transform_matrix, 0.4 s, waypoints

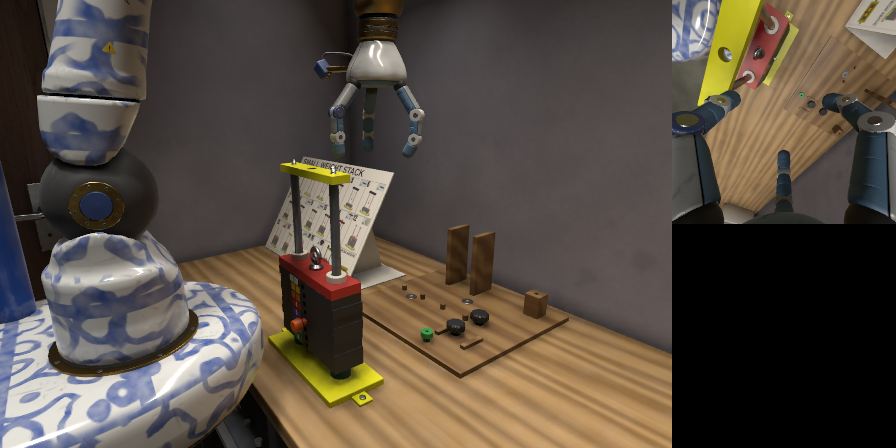R 437 17 359, -6 0 -100, 100 1 -6, 100, tips 0 -62 147, 49 28 147, -48 28 147. Base. Camera 31 -518 431, 51 81 -28, 84 -54 -3
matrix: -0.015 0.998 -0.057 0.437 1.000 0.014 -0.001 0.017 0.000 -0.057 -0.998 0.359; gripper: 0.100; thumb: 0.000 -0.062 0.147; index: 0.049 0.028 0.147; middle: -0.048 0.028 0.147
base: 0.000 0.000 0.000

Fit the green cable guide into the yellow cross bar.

matrix: 0.012 1.000 -0.029 0.495 1.000 -0.012 0.000 -0.011 0.000 -0.029 -1.000 0.260; gripper: 0.068; thumb: 0.000 -0.049 0.147; index: 0.033 0.019 0.147; middle: -0.032 0.018 0.147
